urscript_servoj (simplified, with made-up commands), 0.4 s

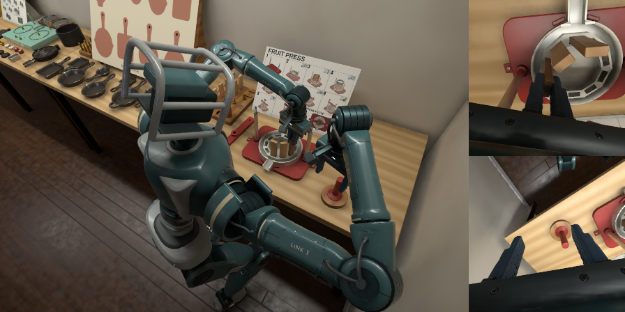R joints 154 70 -114 122 -52 110 -126, 288 -299 293, 1 1 -100, 0 100 1, 69. L joints 113 6 -108 89 -66 76 -102, 425 -35 123, 0 0 -100, -4 100 0, 11. Torso joints 306. Base. Camera -122 -503 896, 33 55 -77, 80 -59 -8
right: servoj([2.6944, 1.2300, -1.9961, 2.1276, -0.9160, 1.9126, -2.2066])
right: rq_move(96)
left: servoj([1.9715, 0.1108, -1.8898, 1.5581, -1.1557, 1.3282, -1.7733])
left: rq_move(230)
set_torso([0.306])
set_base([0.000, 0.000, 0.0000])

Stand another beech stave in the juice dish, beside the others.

left: servoj([1.9636, 0.1064, -1.8932, 1.5521, -1.1564, 1.3287, -1.7755])
left: rq_move(195)
set_base([0.000, 0.000, 0.0001])
